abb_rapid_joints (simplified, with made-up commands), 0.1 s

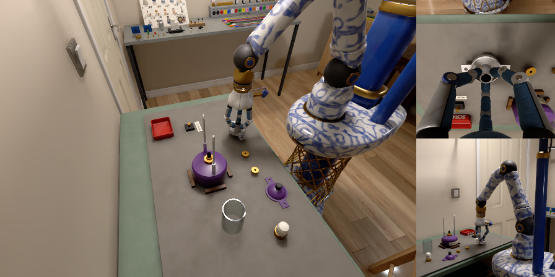R joints 15 17 -2 122 0 41 -64, 418 -109 73, 1 0 -100, 69 72 0, 17, tips 0 -16 146, 15 9 146, -14 9 146. Torso joints 529. Base. Camera 804 342 567, -35 -62 -70, -86 51 -2
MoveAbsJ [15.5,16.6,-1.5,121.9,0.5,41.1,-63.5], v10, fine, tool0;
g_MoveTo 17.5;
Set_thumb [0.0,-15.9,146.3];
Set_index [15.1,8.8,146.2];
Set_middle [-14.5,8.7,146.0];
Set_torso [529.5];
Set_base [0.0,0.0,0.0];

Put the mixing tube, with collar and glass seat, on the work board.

MoveAbsJ [15.5,16.9,-1.5,122.1,0.5,40.6,-63.5], v20, fine, tool0;
g_MoveTo 2.5;
Set_thumb [0.0,0.8,137.4];
Set_index [-6.6,-3.3,132.5];
Set_middle [4.6,-4.1,134.1];
Set_base [-0.1,-0.1,0.0];
